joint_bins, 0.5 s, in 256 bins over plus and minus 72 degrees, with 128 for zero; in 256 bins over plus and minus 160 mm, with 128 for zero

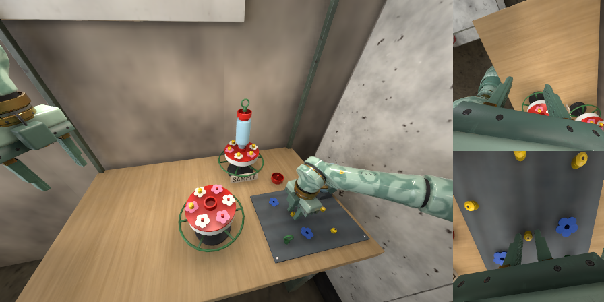R joints 83 50 -97 104 -130 89 -78, 460 -249 20, 0 0 -100, -95 -30 0, 23. L joints 129 72 -95 119 -120 134 -109, 379 339 316, 1 0 -100, 95 -32 1, 60. Torso joints 321. Base. Head 0 38. Camera 159 0 541, 79 0 -61, 0 -100 0

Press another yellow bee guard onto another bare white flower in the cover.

127 128 128 127 128 127 127 1 128 128 128 128 128 128 128 138 128 128 128 128 128 128
